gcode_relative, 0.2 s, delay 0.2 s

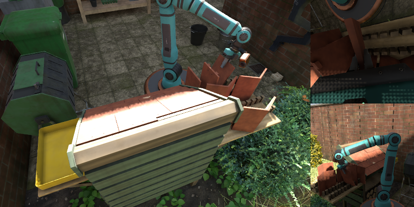R 97 396 875, 25 -20 -95, -74 59 -32, 11. Base. Camera 1204 502 1630, -57 -34 -75, -51 86 0

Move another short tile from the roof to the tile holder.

G91 G1 X14.6 Y-12.3 Z-4.5 A3.5 B4.2 C0.2 S0.0
